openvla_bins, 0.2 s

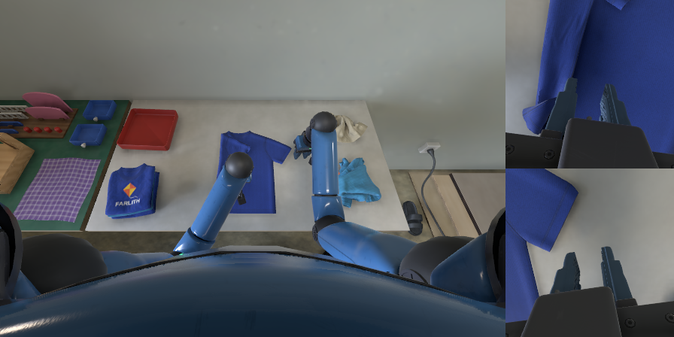R 194 -55 842, -10 36 93, 99 -9 14, 28. L -66 40 783, -14 22 97, 99 5 13, 30. Base. Camera 784, 0 -47 -88

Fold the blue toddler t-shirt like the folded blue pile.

120 114 142 118 134 119 75 125 155 117 121 140 123 81 128 128 128
